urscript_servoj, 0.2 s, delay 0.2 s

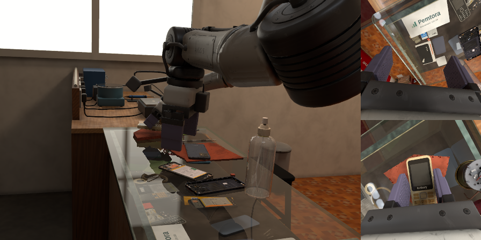R joints -10 38 34 51 70 -40 130, 293 -755 836, 60 -21 -78, -34 -94 -1, 43. L joints 51 16 -87 104 51 -87 -126, 375 -31 976, 2 -7 -100, -54 -84 5, 94. Torso joints 533. Base. Camera 570 634 1158, -27 -94 -21, -96 27 5
servoj([-0.1699, 0.6549, 0.5919, 0.8869, 1.2299, -0.6914, 2.2676]) # right
rq_move(137) # right
servoj([0.8977, 0.2725, -1.5213, 1.8090, 0.8971, -1.5148, -2.1981]) # left
rq_move(0) # left
set_torso([0.533])
set_base([0.000, 0.000, 0.0000])

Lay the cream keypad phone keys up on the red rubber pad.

servoj([-0.1444, 0.6690, 0.5923, 0.8285, 1.2460, -0.6922, 2.2256]) # right
rq_move(152) # right
servoj([0.8980, 0.2715, -1.5211, 1.8078, 0.8976, -1.5149, -2.1983]) # left
